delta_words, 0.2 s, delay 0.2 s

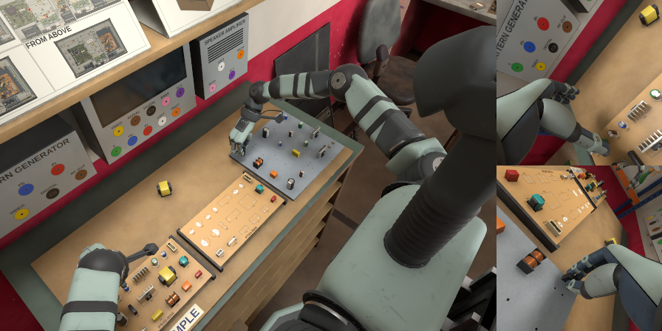R 2 845 743, 1 100 1, -66 1 -75, 3, tips 12 30 105, 21 45 106, 5 48 105, -8 34 52. L -288 748 301, 0 100 0, 75 0 -66, 81, tips 13 10 103, 18 -89 104, 3 -89 105, -11 -90 102. Base. Camera 904, 2 78 63, 100 -3 0

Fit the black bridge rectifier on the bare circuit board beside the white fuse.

R left 18 up 8 near 93 tipnear 1 close 3t502513496i498493497m500495497r500500497 L near 1 tipaway 0 B500500500
